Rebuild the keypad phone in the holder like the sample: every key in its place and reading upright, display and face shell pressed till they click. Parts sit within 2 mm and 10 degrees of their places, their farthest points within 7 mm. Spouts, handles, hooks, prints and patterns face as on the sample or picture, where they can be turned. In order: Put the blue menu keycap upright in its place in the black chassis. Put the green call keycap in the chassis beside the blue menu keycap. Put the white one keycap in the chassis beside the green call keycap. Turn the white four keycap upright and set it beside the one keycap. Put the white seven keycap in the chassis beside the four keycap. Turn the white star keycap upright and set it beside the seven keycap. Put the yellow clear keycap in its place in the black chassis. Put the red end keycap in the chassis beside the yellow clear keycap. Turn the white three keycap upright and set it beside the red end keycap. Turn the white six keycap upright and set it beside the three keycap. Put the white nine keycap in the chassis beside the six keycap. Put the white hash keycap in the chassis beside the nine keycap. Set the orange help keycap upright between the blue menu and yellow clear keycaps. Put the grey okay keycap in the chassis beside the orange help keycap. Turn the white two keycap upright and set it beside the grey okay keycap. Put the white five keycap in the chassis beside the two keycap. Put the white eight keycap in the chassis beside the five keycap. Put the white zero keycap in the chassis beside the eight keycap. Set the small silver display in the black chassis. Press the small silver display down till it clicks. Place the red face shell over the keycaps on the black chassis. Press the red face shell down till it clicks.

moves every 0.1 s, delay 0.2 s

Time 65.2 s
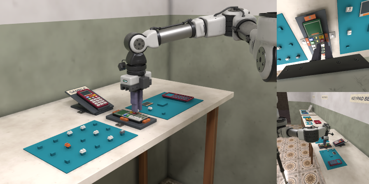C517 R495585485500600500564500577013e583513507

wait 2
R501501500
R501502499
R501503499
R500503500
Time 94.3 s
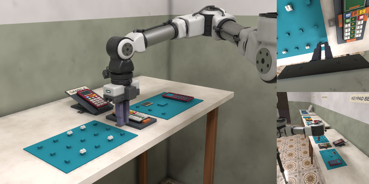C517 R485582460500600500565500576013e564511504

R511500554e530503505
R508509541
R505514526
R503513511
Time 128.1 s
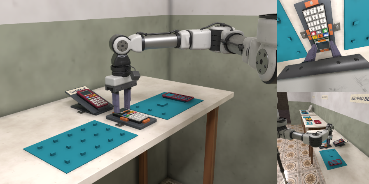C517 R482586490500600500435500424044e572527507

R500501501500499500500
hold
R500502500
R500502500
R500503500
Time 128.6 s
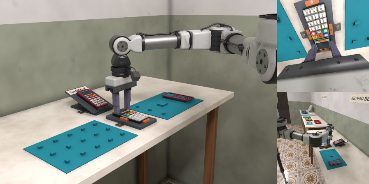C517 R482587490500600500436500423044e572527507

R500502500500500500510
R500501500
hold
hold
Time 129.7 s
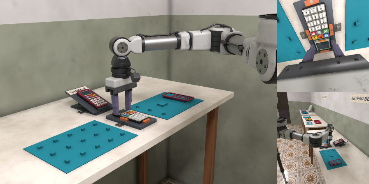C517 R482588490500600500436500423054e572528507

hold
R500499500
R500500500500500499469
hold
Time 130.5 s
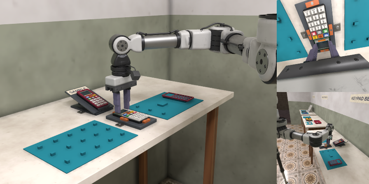C517 R482586490500600500436500423023e572527507

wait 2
R500502500
R500504500
R500506500
R500507500
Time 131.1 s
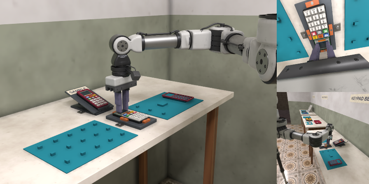C517 R482587490500600500436500423023e572527507

R500509500e500500500
R500511500
R500514500
R500515500
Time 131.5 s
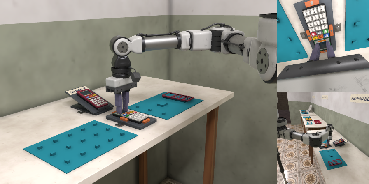C517 R482587490500600500436500423022e572527507

R500516500
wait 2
R500509500
R500503500
R500498500
R500493501500500500540
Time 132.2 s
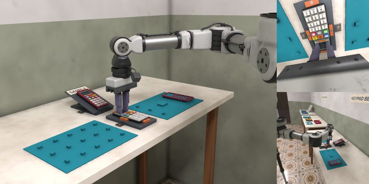C517 R482587490500600500436500423022e572527507

R504487504500500500540
R509484509500500500540
R519485517500500500540
R527487525500500500540e532491502
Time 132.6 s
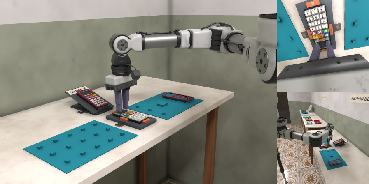C517 R483585491500600500436500423023e573526508

R537489533500499500527e540492501
R543491539e545494499
R546494542e546499497
R546496542e543500495
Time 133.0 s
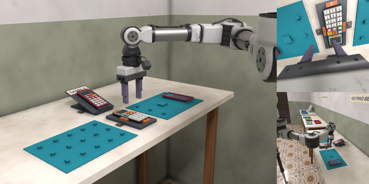C517 R496579503500600500437500423066e590522508

R545499542e541500493
R546502542500499500500e537501492
R546505543
R545507541
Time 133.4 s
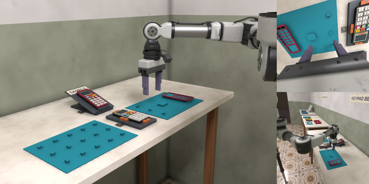C517 R515578520500600500437500423068e607523505

R540510537
R533512530501499499500e517504494
R523514521e513503495
R514514513
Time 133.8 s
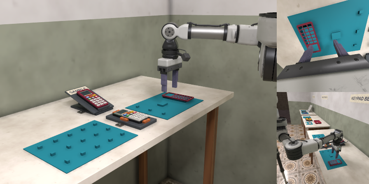C517 R532581536500600500437499422068e618526502

R506512506
R502508503
hold
hold
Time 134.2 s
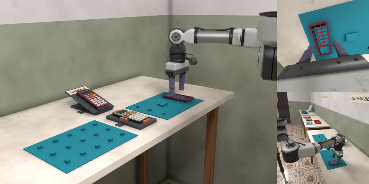C517 R537586541500600500438500421068e620528501

hold
R500503499
R500505499
R500507500
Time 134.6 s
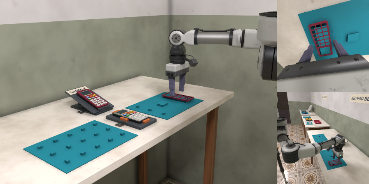C517 R537586541500600501438501422068e620528501

R500507500
R500506500499500501500
R500504500
hold
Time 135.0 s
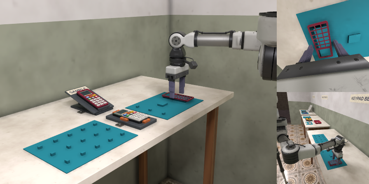C517 R537589541500600500438500422068e620530501

R500501500
hold
hold
R500500500500500500487
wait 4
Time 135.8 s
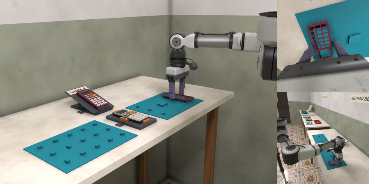C517 R537590541499600500438499422068e620531501

hold
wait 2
R500496500
R499492499
R496487496
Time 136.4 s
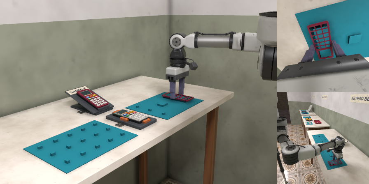C517 R537590541499600500438499422058e620530501

R492485490
R484484481e492488503
R476484471500501500500e489487504
R468485462e483490506
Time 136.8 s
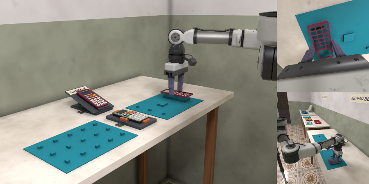C517 R534584537499600500438499422058e619527502

R462487456e475491508
R460490454
R460493453500501500500
R460497452e465497508
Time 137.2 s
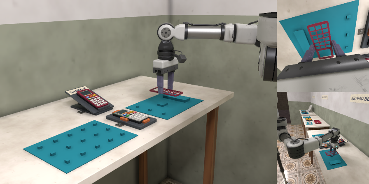C517 R519578520500600500437500422058e610523505

R460500453e461496507
R460503453e459499506
R462506454500501500500e456501504
R466510459e459502502
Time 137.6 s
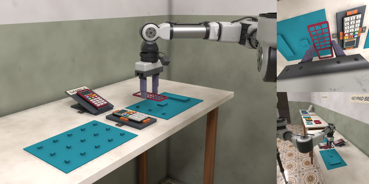C517 R503578500500600500437500423058e594522508

R471512466
R479514477
R488515486
R495512494
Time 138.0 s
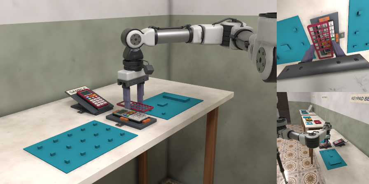C517 R491582486500600501436501423058e579524508

R498507498
R500504500
hold
R500500500
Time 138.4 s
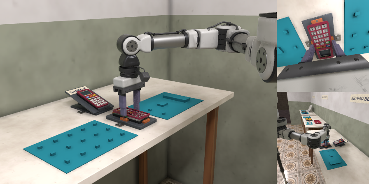C517 R489586484500600501436500423058e578526508

hold
hold
R501501500
hold
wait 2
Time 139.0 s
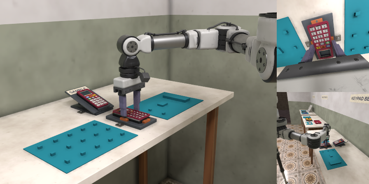C517 R490586484500600501436500423058e578526508

R500500500500500499500
hold
R500501500500500499500
R501502500
R501503500
hold
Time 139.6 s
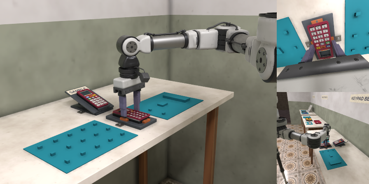C517 R490587484501600501436501423058e577526508

R500503500
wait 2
R500501500
R500499500
hold
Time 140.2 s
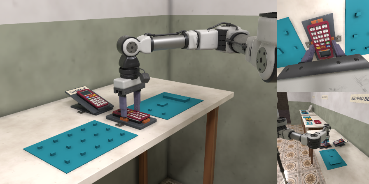C517 R490587484501600500436501423058e578527508

R500500500
R500502500
hold
R500502500
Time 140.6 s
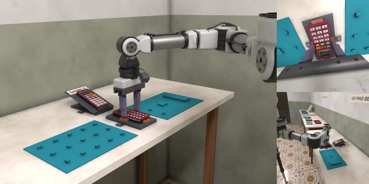C517 R490587484501600501436501423058e577527508

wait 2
R500500500
R500499500501500499500
hold
R501501500
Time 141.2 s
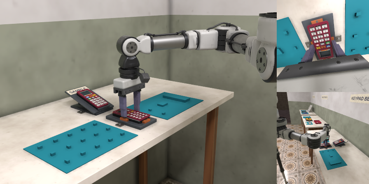C517 R490587484501600501436501423058e577527508

R501502501
R500502501
hold
R500503500
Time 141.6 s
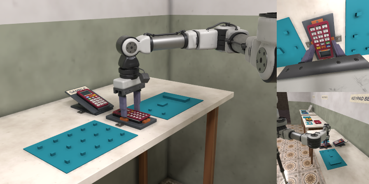C517 R490587484502600501436502423058e577526508

Re500498500
hold
hold
R500501500499500499500
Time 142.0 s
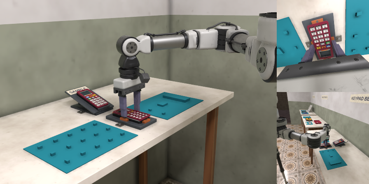C517 R490587484501600501436502423058e577526508

R500500500
hold
R500501500
R500502500
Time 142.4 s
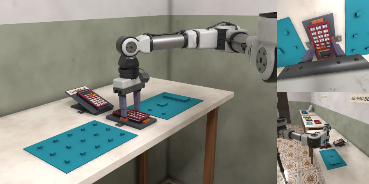C517 R490587484502600500436501423058e577526508

R500503500
hold
hold
R500501500499500500500
R500500499
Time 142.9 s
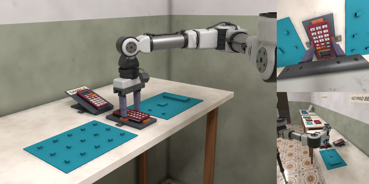C517 R490587484502600500436501423058e577526508

hold
R500501500
R500502500
hold
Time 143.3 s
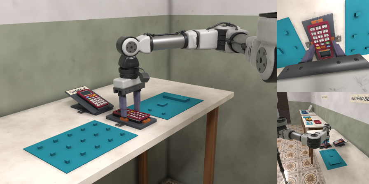C517 R490587484501600500436501423058e577526508

R500503500
hold
hold
R501501500
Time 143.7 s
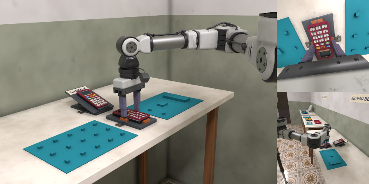C517 R490587484501600500436500423058e577527508

R501499500
hold
R500501500
R500502500
R500503500
hold
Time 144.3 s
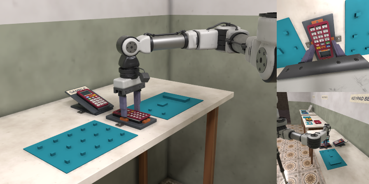C517 R490587484501600500436501423058e577527508

hold
R500500500
R500498501
R499497501501500500500
R498498501501500501500
R498500501
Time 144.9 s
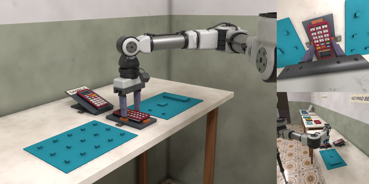C517 R490586484501600500436501423058e577526508

R499501501500500501500
hold
hold
R500501500
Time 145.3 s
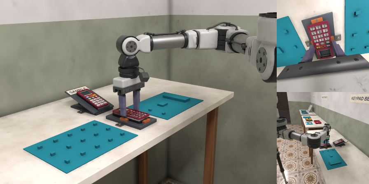C517 R489586485500600500436500423058e577526508

hold
R500502500
R500502500
R500502500
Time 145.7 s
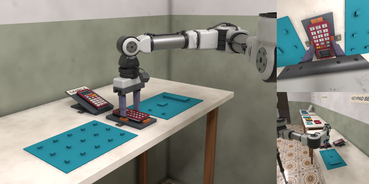C517 R489587485500600500436500423058e578527508

R500502500
hold
hold
R500500500500500500506
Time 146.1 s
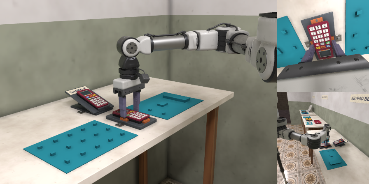C517 R489587485500600500436500423058e578527508

hold
hold
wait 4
R501498499
R502495498
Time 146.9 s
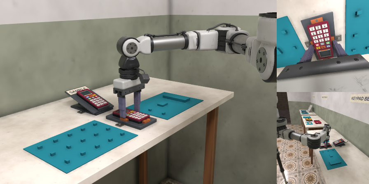C517 R489587485500600500436500423064e578527508

R501495498
R500497499
R500499500e501495500
hold
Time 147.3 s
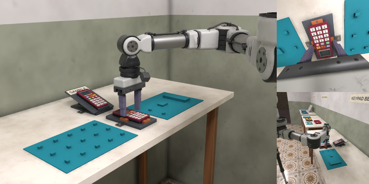C517 R490586484500600500436500423064e578527508

hold
R500500500500500500487
hold
hold
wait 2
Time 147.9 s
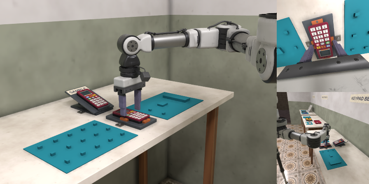C517 R490586484500600500436500423064e578525508

hold
hold
hold
R500502500
R500504500
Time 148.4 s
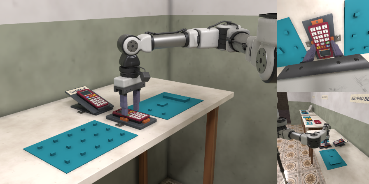C517 R490586484500600500436500423051e578525508

R500506500
R500507500
R500509500
R500512500
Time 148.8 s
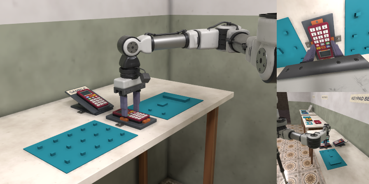C517 R490587484500600501436500423051e578526508

R500514500
R500516500
hold
hold
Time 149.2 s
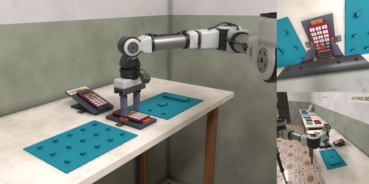C517 R490587484499600501436500423051e578527508

R500511500
R500506500
R500502500
R500499500500501500513
hold
R500499500500500500500
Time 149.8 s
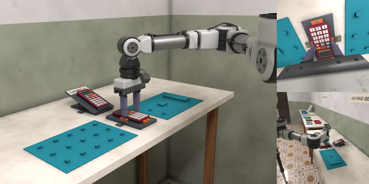C517 R490587484500600500436500423051e578527508

hold
hold
R500502500
R500504500500500500491
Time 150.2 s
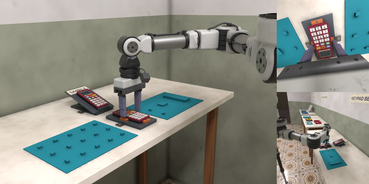C517 R490587484500600500436500424064e578527508

R500504500
hold
hold
hold
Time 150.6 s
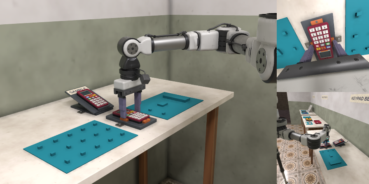C517 R490588484500600500436500424058e578527508

R500499500
R500498500
hold
hold
R500498500500500500510
R500498500500500500507
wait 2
R500499500
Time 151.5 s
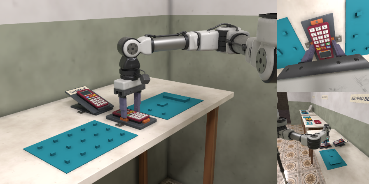C517 R490587484500600500436500424068e578527508

R500495500
R501489499500500500540
R502485498500500500540e502490500
R505475496500500500540e502485499
